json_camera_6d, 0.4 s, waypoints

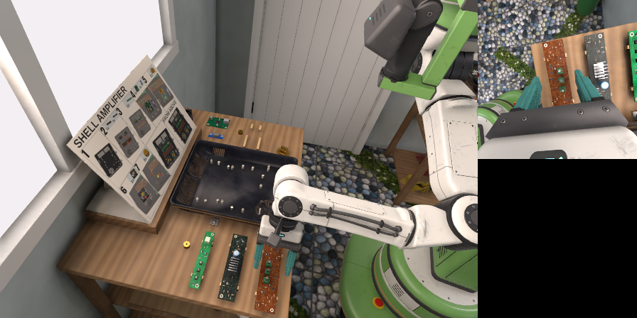R 83 262 742, -14 92 37, -98 -19 10, 66. Base. Camera 778, 7 -69 -72
{"arm": {"position": [0.083, 0.262, 0.742], "rotation": [-0.161, 0.346, -0.924, -0.976, -0.193, 0.098], "gripper": 0.066}, "base": [0.000, 0.000, 0.000]}

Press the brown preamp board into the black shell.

{"arm": {"position": [0.081, 0.292, 0.775], "rotation": [-0.160, 0.346, -0.925, -0.976, -0.194, 0.097], "gripper": 0.066}, "base": [0.000, 0.000, 0.000]}
